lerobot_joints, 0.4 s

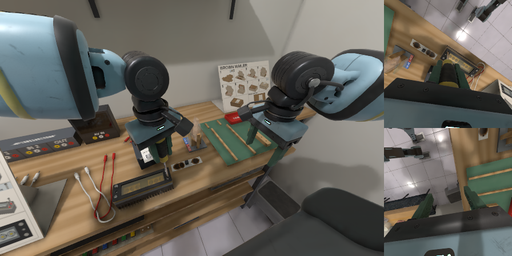R joints 134 71 -85 133 -71 101 -26, 350 -300 190, -1 0 -100, 100 0 -1, 75. L joints 148 6 -106 93 121 -77 100, 435 -37 194, 0 -1 -100, -36 93 -1, 29. Torso joints 405. Base. Head -21 39. Camera 194 -31 472, 72 -28 -63, -36 -93 0
{"right_j1.pos": 133.8, "right_j2.pos": 71.0, "right_j3.pos": -85.4, "right_j4.pos": 132.7, "right_j5.pos": -71.1, "right_j6.pos": 101.3, "right_j7.pos": -26.3, "right_grip.pos": 68, "left_j1.pos": 147.6, "left_j2.pos": 6.1, "left_j3.pos": -105.8, "left_j4.pos": 93.1, "left_j5.pos": 121.1, "left_j6.pos": -77.4, "left_j7.pos": 100.2, "left_grip.pos": 26, "t1.pos": 405.4, "forward.pos": 0.0, "left.pos": 0.0, "turn_left.pos": 0.0, "pan.pos": -21.1, "tilt.pos": 39.2}

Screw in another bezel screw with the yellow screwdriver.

{"right_j1.pos": 133.7, "right_j2.pos": 71.0, "right_j3.pos": -85.4, "right_j4.pos": 132.6, "right_j5.pos": -71.2, "right_j6.pos": 101.2, "right_j7.pos": -26.3, "right_grip.pos": 68, "left_j1.pos": 141.3, "left_j2.pos": 7.6, "left_j3.pos": -99.1, "left_j4.pos": 93.1, "left_j5.pos": 114.5, "left_j6.pos": -83.2, "left_j7.pos": 52.2, "left_grip.pos": 0, "t1.pos": 405.9, "forward.pos": 0.0, "left.pos": -0.1, "turn_left.pos": 0.0, "pan.pos": -21.1, "tilt.pos": 39.2}
